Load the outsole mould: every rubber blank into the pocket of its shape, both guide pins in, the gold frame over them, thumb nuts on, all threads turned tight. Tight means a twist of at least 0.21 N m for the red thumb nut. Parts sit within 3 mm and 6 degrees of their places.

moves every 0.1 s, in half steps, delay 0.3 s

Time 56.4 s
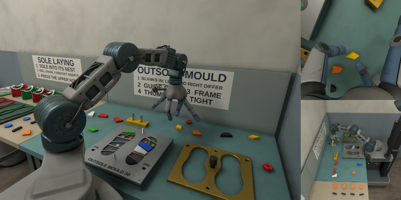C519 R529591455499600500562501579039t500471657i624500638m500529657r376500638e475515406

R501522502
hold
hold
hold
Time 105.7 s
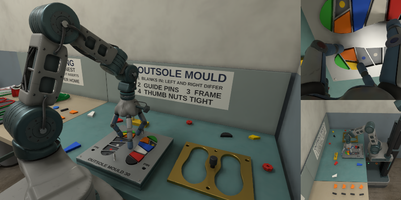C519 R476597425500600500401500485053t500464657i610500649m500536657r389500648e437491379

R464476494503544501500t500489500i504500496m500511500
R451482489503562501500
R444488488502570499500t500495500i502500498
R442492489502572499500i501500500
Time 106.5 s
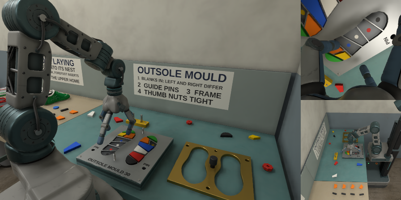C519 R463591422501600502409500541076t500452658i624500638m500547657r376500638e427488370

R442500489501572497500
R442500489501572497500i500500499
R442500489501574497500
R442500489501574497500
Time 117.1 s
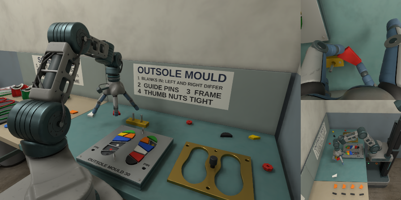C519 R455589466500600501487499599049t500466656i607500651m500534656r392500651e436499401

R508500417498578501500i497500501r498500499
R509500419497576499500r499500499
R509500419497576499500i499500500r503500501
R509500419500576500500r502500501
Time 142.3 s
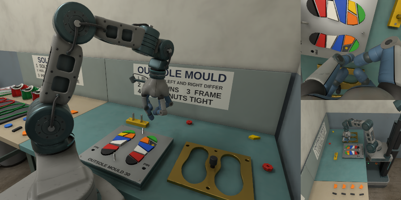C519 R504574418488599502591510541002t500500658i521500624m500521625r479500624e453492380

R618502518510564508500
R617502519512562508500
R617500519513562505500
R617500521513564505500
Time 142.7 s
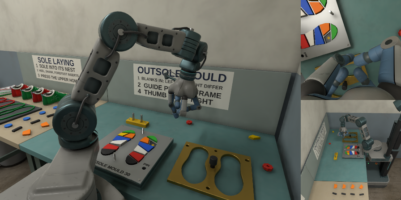C519 R530574422484598511598517496002t500500658i521500624m500521625r479500624e480496383

R616500522513564505500
R617500521514562502500
R616500522515562500500
R615498524514562498500
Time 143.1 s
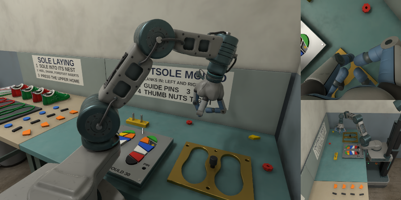C519 R555574427488596525585523454002t500500658i521500624m500521625r479500624e504501381

R616498523514562496500
R616500523514562496500
R615500524513562494500
R615502524512562492500e533546520
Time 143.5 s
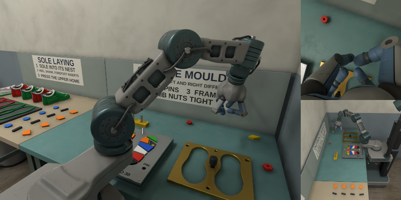C519 R580574431500593536556530423002t500500658i521500624m500521625r479500624e520507378

R604516525511556491500
R592534524508550490500
R569554517505538491500
R543568513504524494500
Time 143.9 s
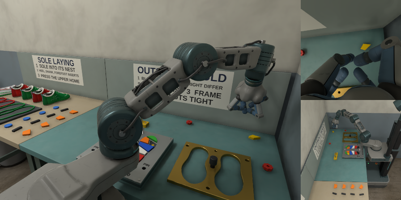C519 R605575435520590539517536408002t500500658i521500624m500521625r479500624e530516379

R522574510502512495500
R508576507
R500566504
R497550503
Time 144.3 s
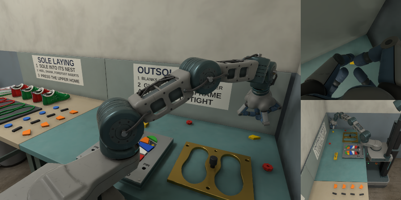C519 R621586438533587535493540408002t500500658i521500624m500521625r479500624e535526384

R500528500
hold
hold
hold
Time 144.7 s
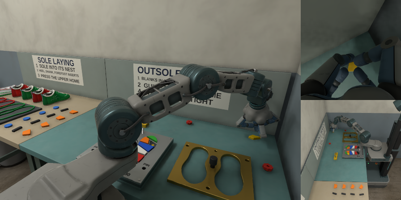C519 R622600438535587535492540409002t500500658i521500624m500521625r479500624e535531386

R498510501
R498518501
R498518501
R497514499
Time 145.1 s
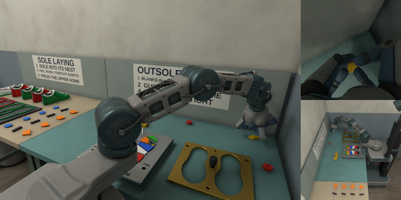C519 R622601438536587535492540409002t500500658i521500624m500521625r479500624e535531386

R494508492e494502501
R490502487
R484500483
R481500478
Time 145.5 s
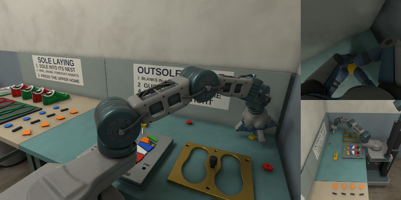C519 R621604439536587535492540409002t500500658i521500624m500521625r479500624e535532387

R480500476
R481500478
R481500478
R483500477
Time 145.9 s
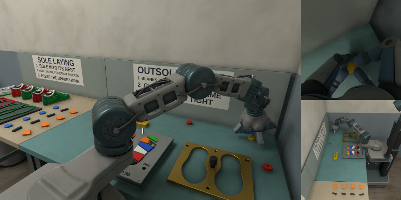C519 R618605435536587535492540409002t500500658i521500624m500521625r479500624e531529386

R483500482
R487500486
R492500493
hold
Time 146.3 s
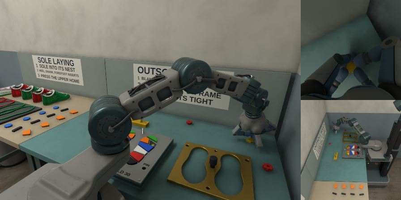C519 R614605430536587535492540409002t500500658i521500624m500521625r479500624e528525384

hold
hold
R493500494
R485500487
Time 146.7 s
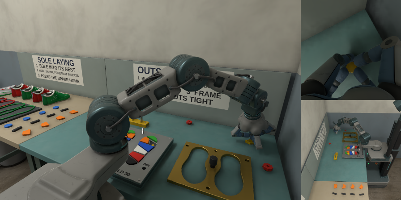C519 R613605428536587535492540409002t500500658i521500624m500521625r479500624e526523383

R480498481
R477498478
R476500476
R477500478
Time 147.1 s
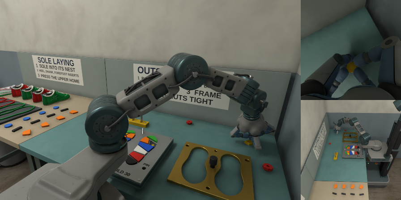C519 R611605426536587535492540409002t500500658i521500624m500521625r479500624e525522383

R480500481
R484500485
R492496493
R499488498
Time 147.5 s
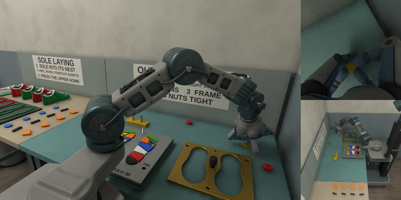C519 R606605421536587535492540409002t500500658i521500624m500521625r479500624e521518381

R501478502
R501472502
R500472500495492498500
R499472498489484496500
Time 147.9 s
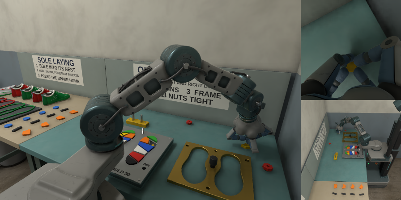C519 R604603420536587535492540409002t500500658i521500624m500521625r479500624e519516380

R496472495485472496500
R493474494480460494500
R493476494472450493500
R489476496470440492500e501502506
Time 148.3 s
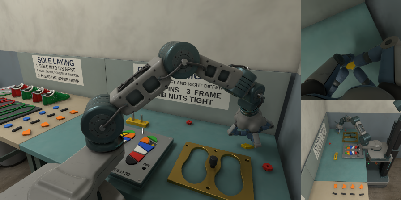C519 R604597420535588533500535406002t500500658i521500624m500521625r479500624e518513380

R490480493467430491500
R489482490465424492500
R489486490464420494500
R488488492466416498500
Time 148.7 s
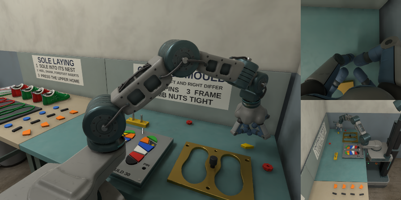C519 R602592419528592528539515409002t500500658i521500624m500521625r479500624e518512380

R488490492469412499500
R490494492471412500500
R488496492475414503500
R488498492478418506500
